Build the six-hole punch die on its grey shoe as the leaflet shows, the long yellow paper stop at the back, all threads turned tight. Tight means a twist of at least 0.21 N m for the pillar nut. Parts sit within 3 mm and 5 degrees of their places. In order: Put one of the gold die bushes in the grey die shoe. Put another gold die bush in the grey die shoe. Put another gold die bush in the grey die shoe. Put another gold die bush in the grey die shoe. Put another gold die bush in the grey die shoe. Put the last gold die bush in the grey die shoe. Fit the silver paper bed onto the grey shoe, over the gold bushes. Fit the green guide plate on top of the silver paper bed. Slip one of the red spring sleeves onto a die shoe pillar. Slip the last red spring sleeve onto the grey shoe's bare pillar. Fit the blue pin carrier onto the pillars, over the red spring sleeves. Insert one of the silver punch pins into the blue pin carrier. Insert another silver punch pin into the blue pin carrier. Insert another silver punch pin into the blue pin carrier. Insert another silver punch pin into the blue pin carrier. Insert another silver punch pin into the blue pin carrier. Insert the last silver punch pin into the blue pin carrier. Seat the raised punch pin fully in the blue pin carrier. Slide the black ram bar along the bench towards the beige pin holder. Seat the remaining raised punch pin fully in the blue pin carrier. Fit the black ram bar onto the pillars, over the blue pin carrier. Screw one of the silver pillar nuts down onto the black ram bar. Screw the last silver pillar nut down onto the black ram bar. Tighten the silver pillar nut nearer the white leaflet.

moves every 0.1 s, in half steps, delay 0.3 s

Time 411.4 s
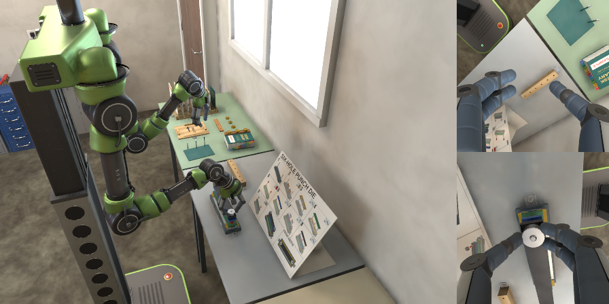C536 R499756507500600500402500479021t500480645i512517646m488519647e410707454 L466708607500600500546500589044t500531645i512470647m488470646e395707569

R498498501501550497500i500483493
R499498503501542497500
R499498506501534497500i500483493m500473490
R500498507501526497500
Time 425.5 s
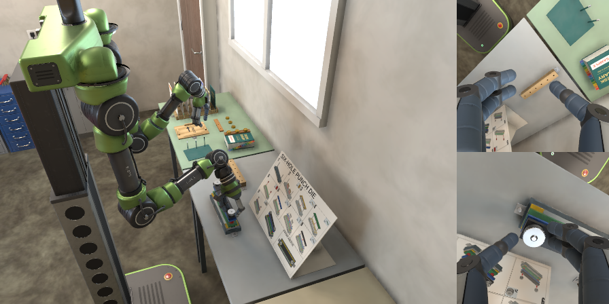C536 R499756507499600500420499560038t500472645i512527647m488527647e421707462 L466708607500600500546500589044t500531645i512470647m488470646e395707569

R499498498501392497500
R499498498501398497500
R500498500501426497500
R502498499501458497500
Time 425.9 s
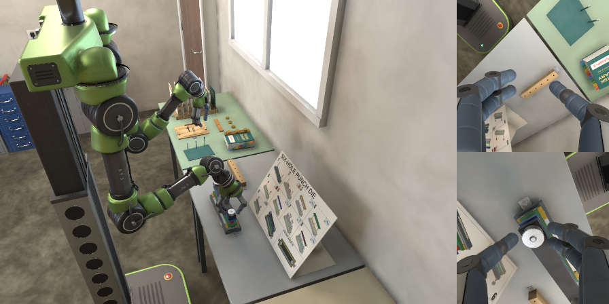C536 R498756507499600500400499496038t500472645i512527647m488527647e412707455 L466708607500600500546500589044t500531645i512470647m488470646e395707569

hold
hold
hold
hold
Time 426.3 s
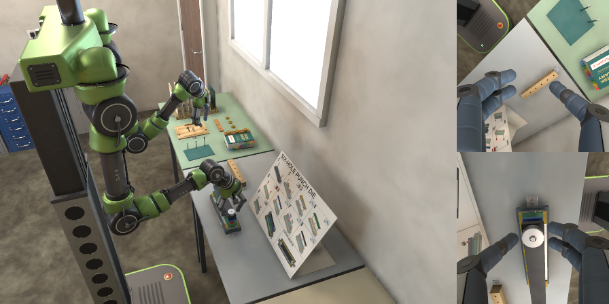C536 R499756507500600500406500465038t500472645i512527647m488527647e409707454 L466708607500600500546500589044t500531645i512470647m488470646e395707569

R497498502t500504501i500495500m500494500
R496500505499500503500
Ri500495500
Rt500505500i500495500m500494500
Rt500506500i500495500m500494500
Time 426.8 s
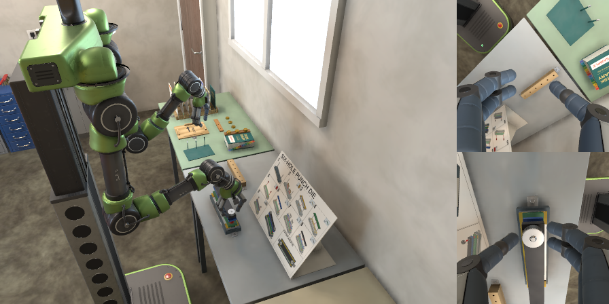C536 R499756507500600500407500464035t500473645i512525647m488525647e409707454 L466708607500600500546500589044t500531645i512470647m488470646e395707569

Rt500506500i500495500m500494500
Rt500501500i500494500m500494500
Rt500507497i500495498m500495498
Rt500517493i500488495m500488495
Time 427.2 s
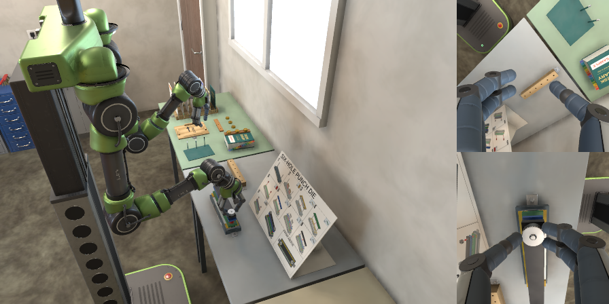C536 R499756507499600500407499464024t500478646i512520647m488519647e410707454 L466708607500600500546500589044t500531645i512470647m488470646e395707569

R499498498502502499500t500527487i500481492m500481491
R499498498500516500500t500529486i500480491m500480491
R499498498500532500500
R498496497500544500500t500527487i500479491
R498496497499548498500
R498496497499536498500
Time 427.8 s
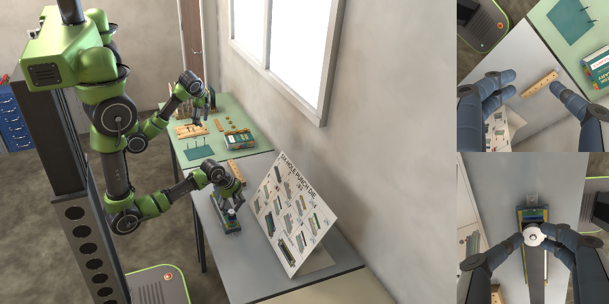C536 R499756507499600500406499466020t500480645i512518646m488516646e410707454 L466708607500600500546500589044t500531645i512470647m488470646e395707569

hold
hold
Ri500481492m500478491
Rt500525489m500477490
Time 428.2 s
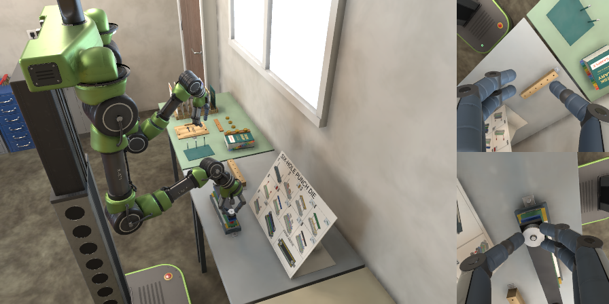C536 R499756507499600500401499488019t500481644i512517646m488517646e411707455 L466708607500600500546500589044t500531645i512470647m488470646e395707569

Rt500519491m500480491
Rt500510496i500492497m500491497
Rt500500499i500501500m500501500
R499506498501492502500t500499500i500502500m500503501
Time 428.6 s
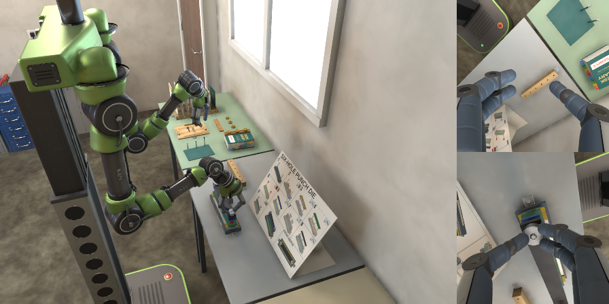C536 R499755507500600500400500492012t500486642i512515645m488515646e412707455 L465708607500600500546500589044t500531645i512470647m488470646e395707569

R499506498501476502500t500497500i500504500m500504500
R498506497500460500500t500496500i500504500m500504500
R496506498500452500500t500490502i500509501m500509500
R497504499500456500500t500485504i500510501m500510500
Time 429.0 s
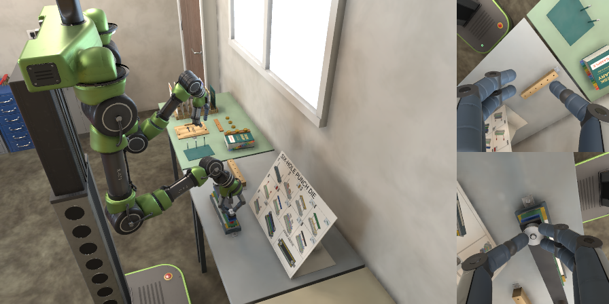C536 R499755507500600500401500490014t500486642i512516645m488517646e412707455 L466708607500600500546500589044t500531645i512470647m488470646e395707569

Rt500482505i500507501m500507500
Rt500484503m500503500
R499500498502494499500t500496501
Rt500503500m500499500
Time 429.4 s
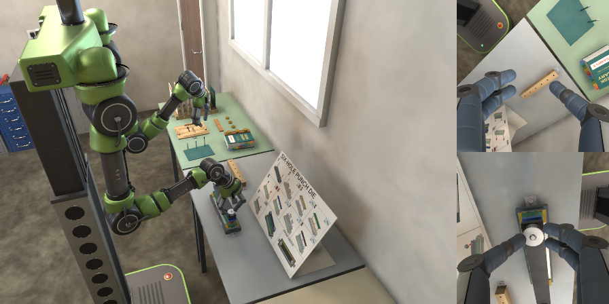C536 R499755507500600500405499469028t500479643i512523646m488525646e410707454 L466708607500600500546500589044t500531645i512470647m488470646e395707569

hold
hold
R498498501t500504500i500496500m500497500
R498498504t500505500i500495500m500496500
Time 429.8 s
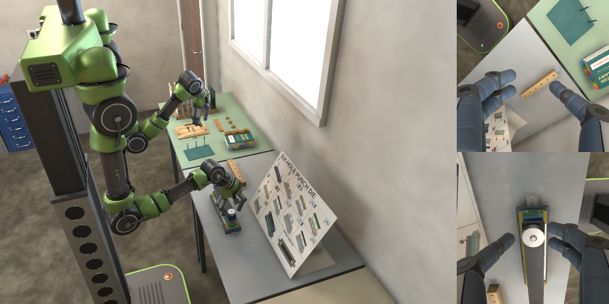C536 R499756507500600500407500463042t500468646i512527646m488528646e410707454 L466708607500600500546500589044t500531645i512470647m488470646e395707569

Rt500505500m500496500
Rt500505500i500495500m500496500
Rt500505500i500495500m500496500
Rt500505500i500495500m500496500
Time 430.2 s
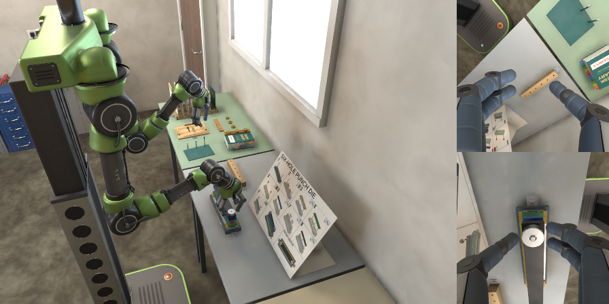C536 R499756507500600500407500463034t500473646i512524646m488525646e410707454 L466708607500600500546500589044t500531645i512470647m488470646e395707569

Rt500501500i500495500m500496500
Ri500501500m500496501
Ri500501500m500496501
R497500499500502500500t500502499i500498499m500501500
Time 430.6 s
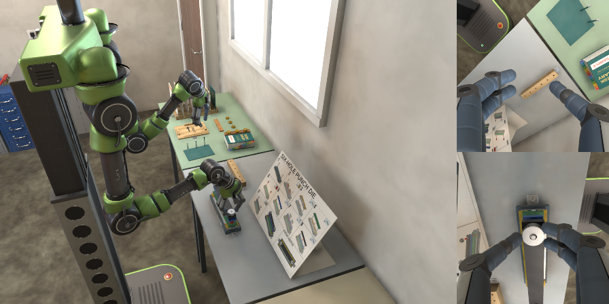C536 R499756507500600500407500463025t500478646i512520647m488521646e410707454 L466708607500600500546500589044t500531645i512470647m488470646e395707569

R499500498500516500500t500512496i500490497m500493497
R499500498500532500500t500520492i500484494m500487494
R499500498499544498500t500514495i500489496m500491496
R499500498499546498500t500515494i500488496m500490496
R499498498499536498500t500518493i500486495m500488496
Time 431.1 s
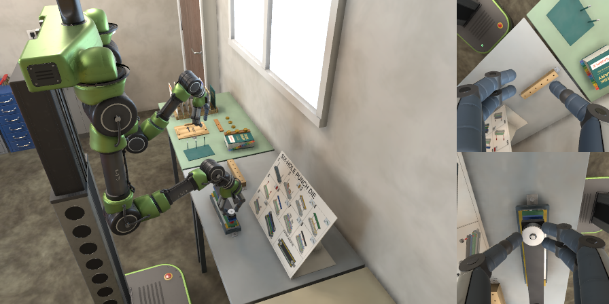C536 R499756507500600500406500465023t500478645i512519647m488518647e410707454 L466708607500600500546500589044t500531645i512470647m488470646e395707569

Rt500520492i500484495m500486495
Rt500522491i500483494m500483494
Rt500524489i500481492m500480492
Ri500480491m500479491
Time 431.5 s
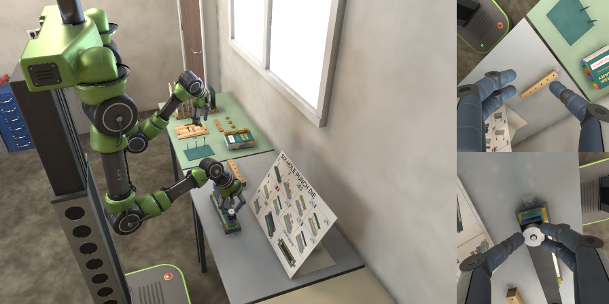C536 R499756507500600500401500487020t500481644i512518646m488517646e411707455 L466708607500600500546500589044t500531645i512470647m488470646e395707569

Ri500479491
R498506501501508502500i500482493m500483493
R500506500501524502500
R499506498501538502500
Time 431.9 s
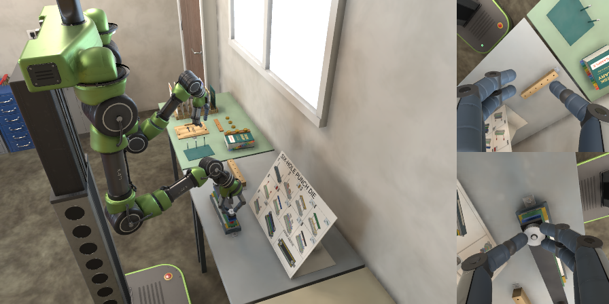C536 R499755507501600500400501491012t500487642i512515645m488516645e412707455 L465708607500600500546500589044t500531645i512470647m488470646e395707569

R499506498500548500500
R499506498500544500500
hold
hold
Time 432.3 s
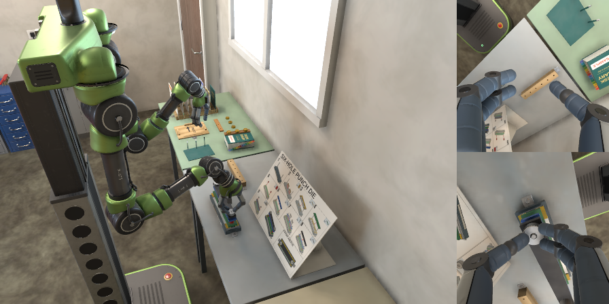C536 R499755507500600500400500501012t500487642i512515646m488516645e413707455 L466708607500600500546500589044t500531645i512470647m488470646e395707569

hold
hold
hold
R499500498500500500500
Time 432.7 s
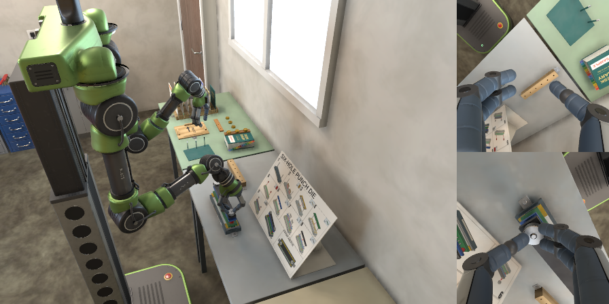C536 R499755507500600500402500519012t500487642i512515646m488516645e414707457 L465708607500600500546500589044t500531645i512470647m488470646e395707569

hold
hold
hold
hold
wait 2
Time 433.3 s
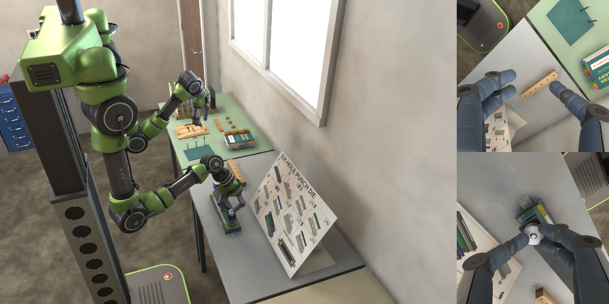C536 R499755507500600500402500519012t500487642i512515646m488515645e414707457 L466708607500600500546500589044t500531645i512470647m488470646e395707569

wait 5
Ri500482492m500483493
R499502498t500512495i500488495m500488496
R498506497500502500500t500498500i500500499m500501499
Rt500487503i500510501m500510501
Rt500485503i500512501m500512501
Rt500482504i500513502m500513502
Rt500488502i500507501m500506501
Rt500497500i500502500m500502500
R497498499500498500500t500502500
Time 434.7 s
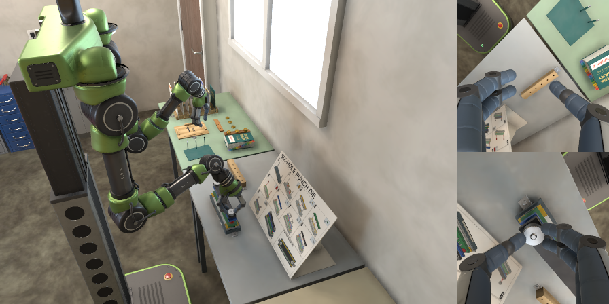C536 R499755507500600500402500520026t500479644i512521646m488522646e414707456 L465708607500600500546500589044t500531645i512470647m488470646e395707569

R497498499500472500500m500499500
R497500499500440500500
R499500498500414500500
R500498500500406500500
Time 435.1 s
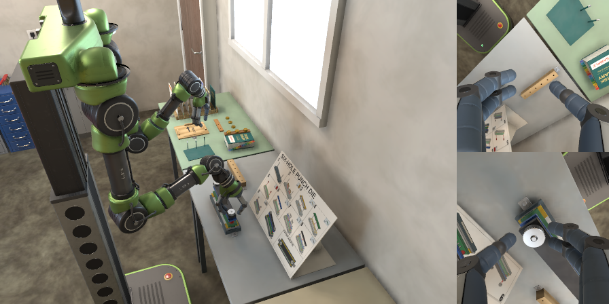C536 R499756507500600500402500520041t500469645i512527647m488527647e414707456 L466708607500600500546500589044t500531645i512470647m488470646e395707569

R502498499501428497500
R502498499501458497500
hold
hold
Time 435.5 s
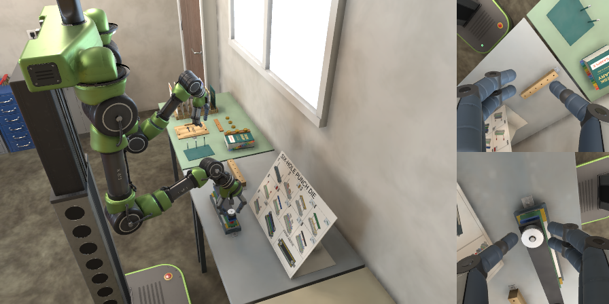C536 R498756507499600499402499481038t500472646i512527647m488527647e411707455 L466708607500600500546500589044t500531645i512470647m488470646e395707569

R497498499
hold
Rt500505500i500495500m500495500
R497500502501500502500
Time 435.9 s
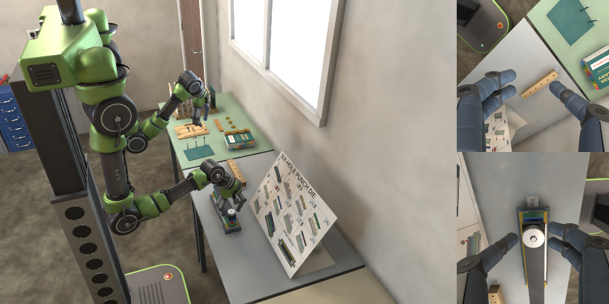C536 R499756507500600500407500464038t500472646i512527647m488527647e410707454 L466708607500600500546500589044t500531645i512470647m488470646e395707569

Rt500505500m500495500
R498500504t500505500i500495500m500495500
Rt500505500i500495500m500495500
Rt500505500i500495500m500495500
Rt500500499i500495500m500495500
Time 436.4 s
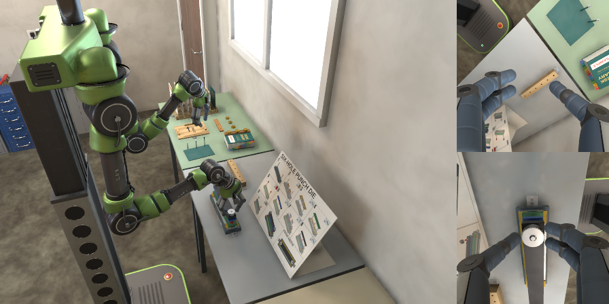C536 R499756507500600500407500463030t500476646i512523646m488523647e410707454 L466708607500600500546500589044t500531645i512470647m488470646e395707569

Rt500502500i500499500m500499500
Rt500511496i500493497m500493497
Rt500522491i500486494m500486494
R497500499502508499500t500529485i500479491m500480491
R497498499502522499500t500528486i500480492
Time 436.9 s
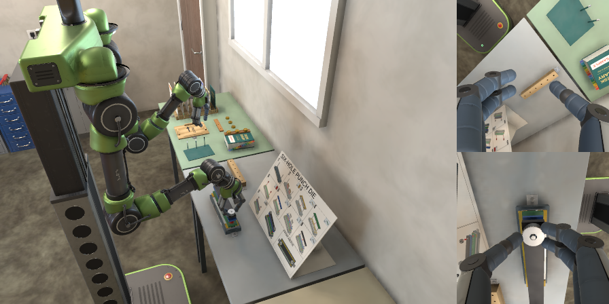C536 R499756507499600500407499464023t500478646i512519647m488518647e410707454 L466708607500600500546500589044t500531645i512470647m488470646e395707569

R496498498500536500500t500526487m500480492
R496498498500546500500t500526488
R496498498500544500500
R497498499500532500500
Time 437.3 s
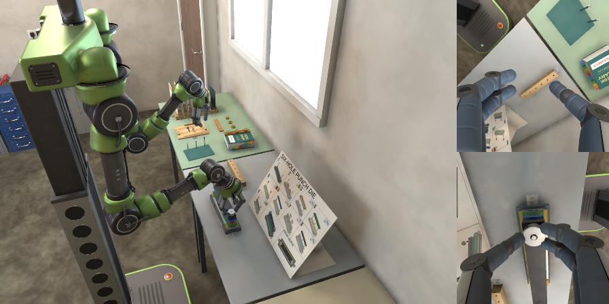C536 R499756507500600501405500469019t500481644i512518646m488517646e410707454 L466708607500600500546500589044t500531645i512470647m488470646e395707569

hold
hold
hold
hold
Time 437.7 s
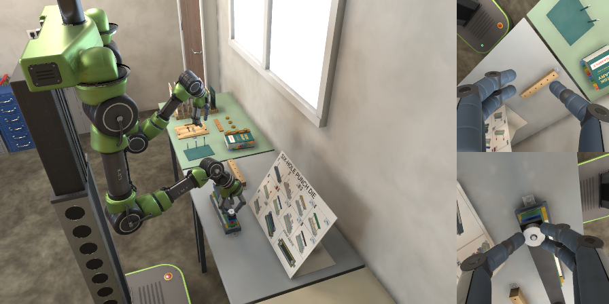C536 R499756507500600500401500489019t500481645i512518646m488517646e411707455 L466708607500600500546500589044t500531645i512470647m488470646e395707569

R497498499500518500500
R496498498500534500500
R496498498500546500500
R496498498500548500500
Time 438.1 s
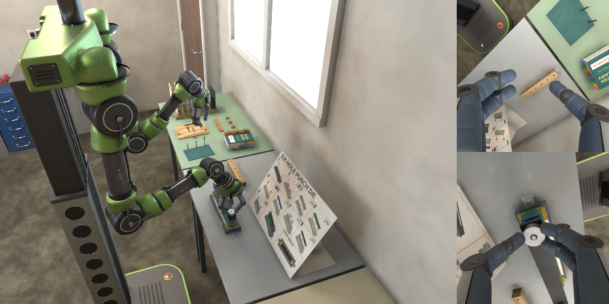C536 R499756507499600500400499491019t500481645i512518646m488517646e412707455 L466708607500600500546500589044t500531645i512470647m488470646e395707569

R497498499500538500500
R497498499
hold
hold
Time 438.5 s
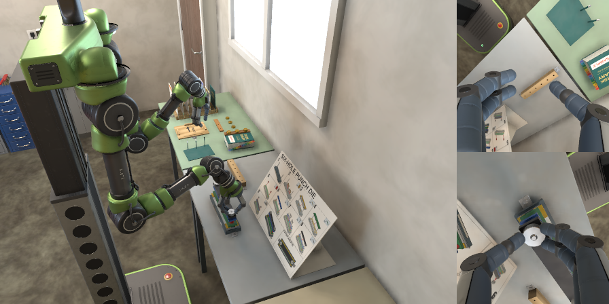C536 R499756507499600501401499514019t500481645i512517646m488517646e413707456 L466708607500600500546500589044t500531645i512470647m488470646e395707569

Rt500525488m500479491
hold
R497498499500510500500
R497498499500526500500
R497498499500540500500
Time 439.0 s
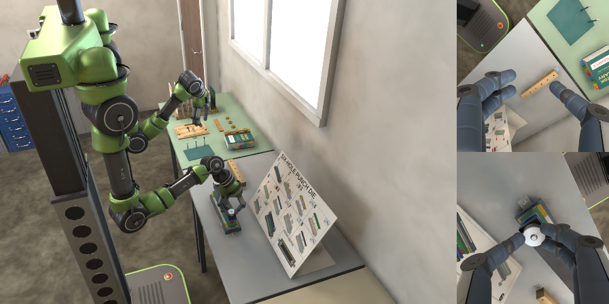C536 R499756507500600501402500520019t500481644i512517646m488518647e414707457 L466708607500600500546500589044t500531645i512470647m488470646e395707569

R497498499500548500500
R497498499500544500500
hold
hold
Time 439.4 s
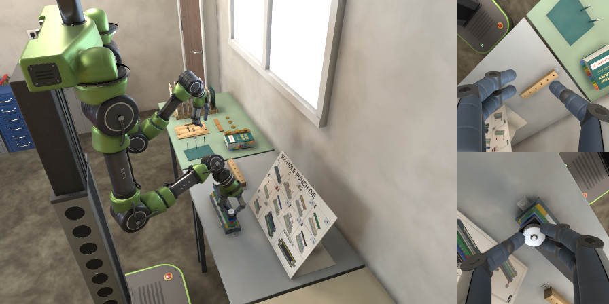C536 R499756507500600501407500536019t500481644i512517646m488518647e416707458 L466708607500600500546500589044t500531645i512470647m488470646e395707569

R497500499t500525489m500478490
hold
hold
R497500499501518502500
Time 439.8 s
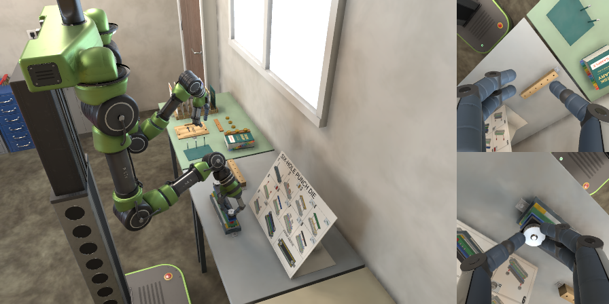C536 R499756507500600500411500546019t500482644i512517646m488518647e417708459 L466708607500600500546500589044t500531645i512470647m488470646e395707569

R499502498501534502500
R498504497499548503500t500521490i500482493m500481492
R498508497499550503500
R498508497498538501500
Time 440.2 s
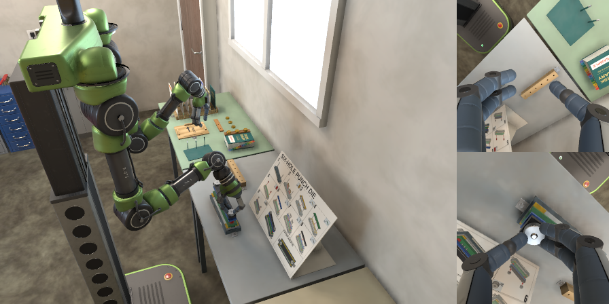C536 R499755507501600501415500552012t500486643i512516646m488515645e419707460 L465708607500600500546500589044t500531645i512470647m488470646e395707569

R498508497
hold
hold
hold
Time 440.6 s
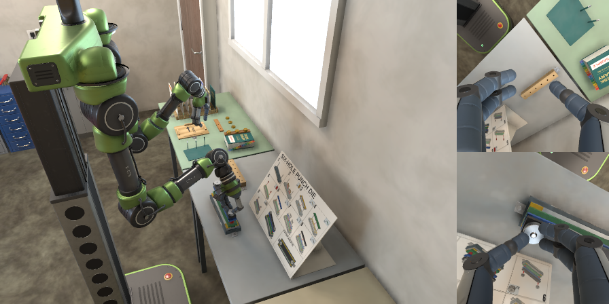C536 R499755507500600500427500569012t500487643i512516646m488515645e421707462 L466708607500600500546500589044t500531645i512470647m488470646e395707569

R499500498500500500500
hold
hold
hold
hold
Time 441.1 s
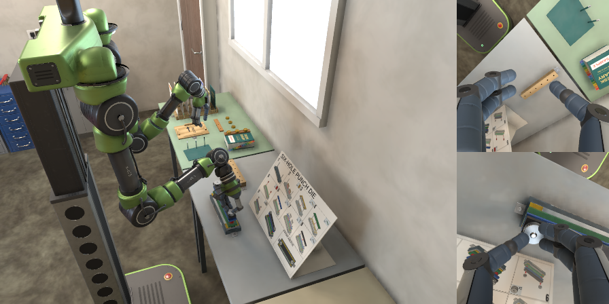C536 R499755507500600500429500570012t500487643i512516646m488515645e422707463 L465708607500600500546500589044t500531645i512470647m488470646e395707569

hold
R499498498
hold
Rt500520490i500482492m500482492
R498502497t500516492i500485494m500486494
R498506497500502500500t500504498i500496498m500497498
R497508495t500490502i500508500m500508500
Rt500485503i500511501m500512501
Rt500483504i500513502m500514502
Rt500485502i500508501m500509501
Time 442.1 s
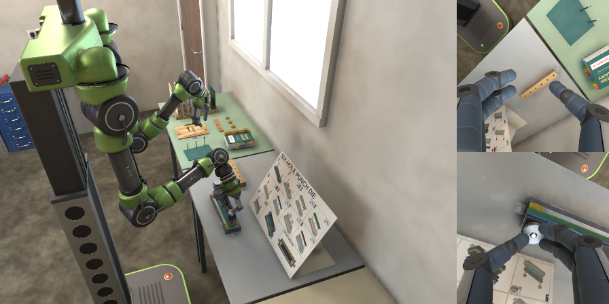C536 R499755507500600500429500570012t500487643i512516646m488515645e422707463 L466708607500600500546500589044t500531645i512470647m488470646e395707569

Rt500495501i500503501m500503501
Rt500501500
R497498499500480500500i500499500m500499500
R497498499500446500500
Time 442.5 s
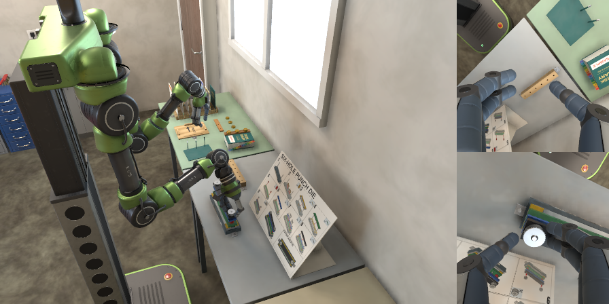C536 R499756507500600500429500571039t500471646i512527647m488527647e421707462 L466708607500600500546500589044t500531645i512470647m488470646e395707569

R497500499502416499500
R499498498502400499500
R499498498502416499500
R500498500501446497500
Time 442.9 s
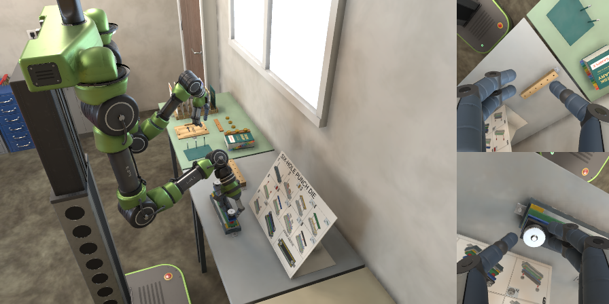C536 R499756507499600500423500563039t500471646i512527647m488527647e420708461 L466708607500600500546500589044t500531645i512470647m488470646e395707569

R500498500
hold
hold
hold
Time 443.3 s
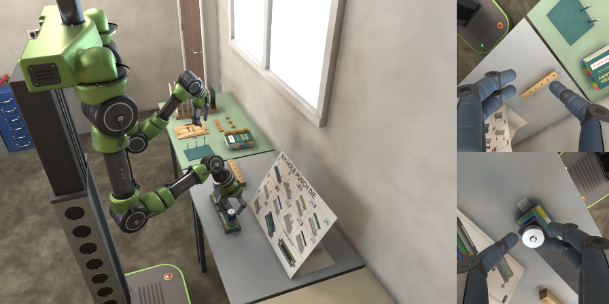C536 R499756507499600500402499521038t500472646i512527647m488527647e414707457 L466708607500600500546500589044t500531645i512470647m488470646e395707569

R498500501t500506500i500495500m500495500
hold
R499500503t500506500i500495500m500495500
Rt500506500i500495500m500495500
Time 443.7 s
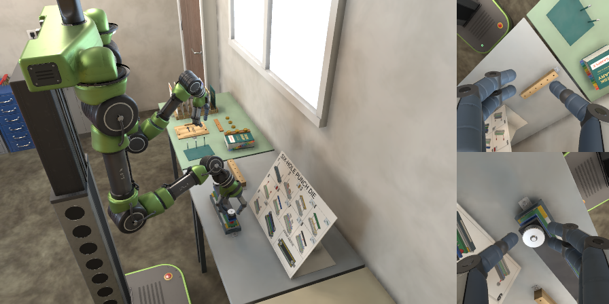C536 R499756507500600500402500517038t500472646i512527647m488527647e414707456 L466708607500600500546500589044t500531645i512470647m488470646e395707569

Rt500506500i500495500m500495500
Rt500501500i500495500m500495500
Ri500499500m500495500
Rt500508497i500495498m500496498
